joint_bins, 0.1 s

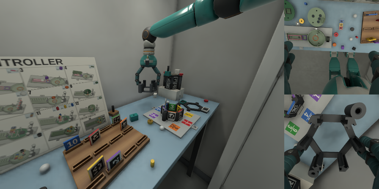R joints 91 72 -89 64 105 -77 -33, 554 -445 157, 1 1 -100, 74 68 2, 95, tips 0 -58 146, 12 56 147, -12 54 147. L joints 121 64 -89 107 -64 86 -24, 415 143 323, 0 0 -100, 0 -100 0, 126, tips 0 75 145, 12 -74 147, -12 -74 147. Torso joints 476. Base. Head -42 21. Camera 177 -62 288, 69 -63 -36, -67 -74 0

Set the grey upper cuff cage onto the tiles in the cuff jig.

131 143 128 149 127 127 139 163 128 128 128 128 128 128 128 128 128 128 128 128 128 128 128 128 255 128 128 128 128 128 128 128 128 128 128 128 128 128 128 128
